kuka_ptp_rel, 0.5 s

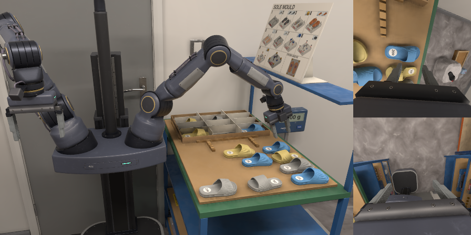R joints -11 12 9 94 -21 82 25, 412 -169 306, 0 0 -100, 0 -100 0, 110. L joints 45 30 -51 83 30 39 83, 141 754 115, -1 33 -94, -6 94 33, 54. Torso joints 527. Base. Camera 1205 80 642, -92 17 -36, 18 98 0

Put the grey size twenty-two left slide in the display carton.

R: PTP_REL {A1 -0.01, A2 -0.08, A3 0.01, A4 0.07, A5 0.01, A6 -0.01, A7 0.01}
L: PTP_REL {A1 -9.79, A2 9.30, A3 -3.44, A4 -10.61, A5 -2.41, A6 4.49, A7 16.09}
